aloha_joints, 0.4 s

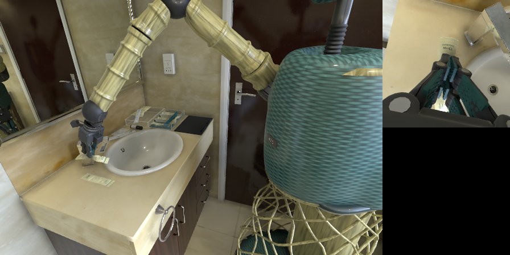R joints 133 3 5 94 -57 -26 -93, 893 -270 162, 39 -27 -88, -60 -80 -2, 1. Torso joints 635. Base. Camera 573 552 634, -15 -88 -45, -98 19 -4
[2.328, 0.058, 0.086, 1.648, -0.996, -0.453, -1.628, 0.01, 0.635, 0.000, 0.000, 0.000]

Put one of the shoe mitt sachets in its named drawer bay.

[2.479, 0.102, 0.002, 1.807, -0.945, -0.494, -1.555, 0.00, 0.635, 0.000, 0.000, 0.000]
